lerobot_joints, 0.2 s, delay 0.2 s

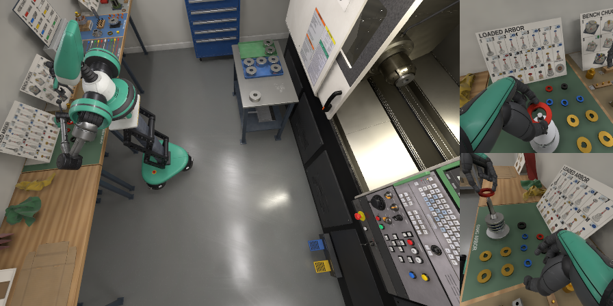R joints 54 49 -51 57 112 -85 -48, 487 -302 196, -41 29 -86, 58 81 0, 28, tips 15 17 124, 15 77 125, 6 44 74, -10 40 66, -21 39 59. L joints 51 44 -73 129 25 -69 98, 397 -13 229, 4 -49 -87, -100 -9 1, 22, tips 15 -21 124, 16 -72 125, 6 -45 62, -10 -43 56, -22 -41 51. Torso joints 429. Base. Camera -684 943 1361, -4 -43 -90, -99 13 -2
{"right_j1.pos": 53.9, "right_j2.pos": 49.2, "right_j3.pos": -51.2, "right_j4.pos": 56.8, "right_j5.pos": 112.1, "right_j6.pos": -85.0, "right_j7.pos": -47.5, "right_grip.pos": 30, "right_thumb_x.pos": 15.3, "right_thumb_y.pos": 16.8, "right_thumb_z.pos": 124.1, "right_index_x.pos": 15.3, "right_index_y.pos": 76.6, "right_index_z.pos": 125.4, "right_middle_x.pos": 6.4, "right_middle_y.pos": 43.6, "right_middle_z.pos": 74.4, "right_ring_x.pos": -9.9, "right_ring_y.pos": 40.2, "right_ring_z.pos": 66.0, "right_little_x.pos": -21.2, "right_little_y.pos": 38.8, "right_little_z.pos": 59.3, "left_j1.pos": 50.7, "left_j2.pos": 43.8, "left_j3.pos": -73.3, "left_j4.pos": 128.6, "left_j5.pos": 24.5, "left_j6.pos": -69.0, "left_j7.pos": 98.4, "left_grip.pos": 23, "left_thumb_x.pos": 15.0, "left_thumb_y.pos": -21.0, "left_thumb_z.pos": 124.2, "left_index_x.pos": 15.6, "left_index_y.pos": -71.8, "left_index_z.pos": 125.4, "left_middle_x.pos": 6.4, "left_middle_y.pos": -44.9, "left_middle_z.pos": 62.1, "left_ring_x.pos": -9.7, "left_ring_y.pos": -42.9, "left_ring_z.pos": 56.0, "left_little_x.pos": -22.1, "left_little_y.pos": -41.4, "left_little_z.pos": 51.2, "t1.pos": 428.9, "forward.pos": 0.0, "left.pos": 0.0, "turn_left.pos": 0.0}

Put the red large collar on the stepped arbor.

{"right_j1.pos": 53.9, "right_j2.pos": 49.1, "right_j3.pos": -51.2, "right_j4.pos": 56.5, "right_j5.pos": 112.2, "right_j6.pos": -85.1, "right_j7.pos": -47.7, "right_grip.pos": 29, "right_thumb_x.pos": 15.4, "right_thumb_y.pos": 16.6, "right_thumb_z.pos": 124.4, "right_index_x.pos": 15.3, "right_index_y.pos": 77.1, "right_index_z.pos": 125.1, "right_middle_x.pos": 6.4, "right_middle_y.pos": 44.0, "right_middle_z.pos": 74.4, "right_ring_x.pos": -9.9, "right_ring_y.pos": 40.2, "right_ring_z.pos": 65.8, "right_little_x.pos": -21.0, "right_little_y.pos": 39.5, "right_little_z.pos": 58.9, "left_j1.pos": 45.4, "left_j2.pos": 42.4, "left_j3.pos": -78.2, "left_j4.pos": 122.1, "left_j5.pos": 15.1, "left_j6.pos": -61.7, "left_j7.pos": 101.0, "left_grip.pos": 7, "left_thumb_x.pos": 16.0, "left_thumb_y.pos": -28.0, "left_thumb_z.pos": 123.2, "left_index_x.pos": 16.6, "left_index_y.pos": -64.8, "left_index_z.pos": 124.4, "left_middle_x.pos": 6.4, "left_middle_y.pos": -44.9, "left_middle_z.pos": 62.1, "left_ring_x.pos": -9.8, "left_ring_y.pos": -43.1, "left_ring_z.pos": 55.8, "left_little_x.pos": -21.6, "left_little_y.pos": -41.5, "left_little_z.pos": 51.8, "t1.pos": 429.4, "forward.pos": 0.0, "left.pos": 0.0, "turn_left.pos": 0.0}
